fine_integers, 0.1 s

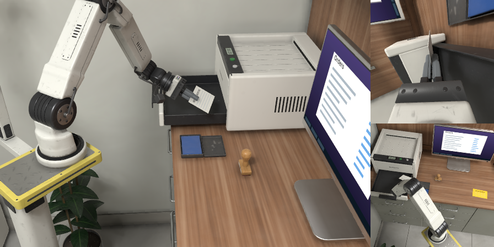R 575 -85 123, 37 -81 -45, -26 38 -89, 1. Camera -328 -849 811, 62 55 -55, 66 -75 0
57461,-8494,12288,-6300,24517,-15326,143

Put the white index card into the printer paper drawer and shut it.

61814,-6399,11804,-7840,24464,-13738,0
